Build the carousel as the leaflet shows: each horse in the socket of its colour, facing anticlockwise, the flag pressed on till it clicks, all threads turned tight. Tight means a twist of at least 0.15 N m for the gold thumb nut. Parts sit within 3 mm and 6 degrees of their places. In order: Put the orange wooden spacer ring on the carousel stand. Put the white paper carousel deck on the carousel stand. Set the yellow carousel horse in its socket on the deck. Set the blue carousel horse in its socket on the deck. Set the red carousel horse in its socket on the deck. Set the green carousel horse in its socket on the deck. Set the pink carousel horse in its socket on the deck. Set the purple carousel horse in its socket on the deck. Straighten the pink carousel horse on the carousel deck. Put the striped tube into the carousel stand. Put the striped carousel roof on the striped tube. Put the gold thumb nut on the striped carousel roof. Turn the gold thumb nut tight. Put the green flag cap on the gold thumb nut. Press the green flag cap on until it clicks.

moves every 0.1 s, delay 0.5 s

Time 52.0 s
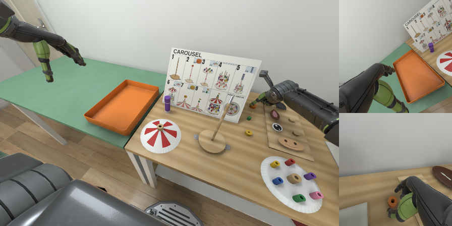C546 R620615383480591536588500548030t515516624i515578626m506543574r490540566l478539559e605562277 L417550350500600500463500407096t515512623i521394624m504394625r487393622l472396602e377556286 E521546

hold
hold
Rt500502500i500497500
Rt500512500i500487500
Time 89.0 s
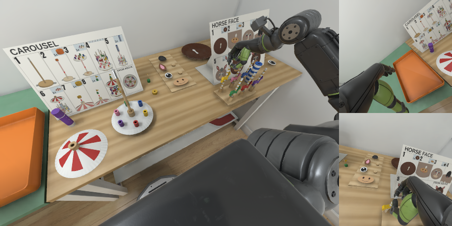C554 R559580369468595497486499599000t517535606i519553608m506545562r490543556l478542551e620565291 L357547247500600500547500412096t515512623i521394624m504394625r487393622l472396602e380554175 E471554

R452495480501486501500
R451495480500486501500
R451495480500486501500
R452496479501486501500
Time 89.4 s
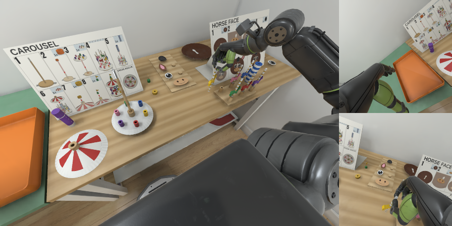C554 R542578361469595493469497595000t517535606i519553608m506545562r490543556l478542551e618561298 L357547247500600500547500412096t515512623i521394624m504394625r487393622l472396602e380554175 E471554

R452495480501487501500e478470527
R452495480501487501500
R452495480501486501500
R452496479501486501500
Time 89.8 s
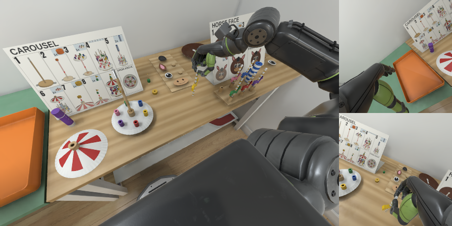C554 R521576352471595487450496586000t517535606i519553608m506545562r490543556l478542551e613550308 L357547247500600500547500412096t515512623i521394624m504394625r487393622l472396602e380554175 E471554

R452495480501487501500e462472525
R454495481501487501500e460474522
R462496484501488501500
R473499488501491501500
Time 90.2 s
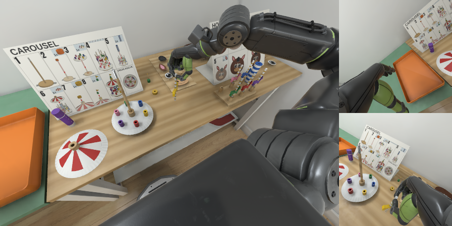C554 R500575343474595483433495574000t517535606i519553608m506545562r490543556l478542551e602538320 L357547247500600500547500412096t515512623i521394624m504394625r487393622l472396602e380554175 E471554

R485504494
R494509497500499501500
R499508499
hold
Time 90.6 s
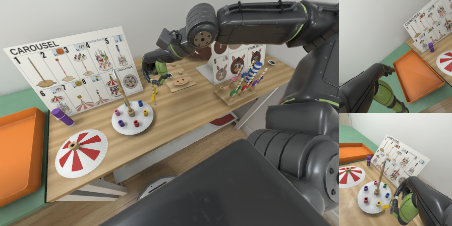C554 R480573334478595480420494559000t517535606i519553608m506545562r490543556l478542551e585527330 L357548247500600500547500412096t515512623i521394624m504394625r487393622l472396602e380554175 E471554

hold
hold
hold
hold
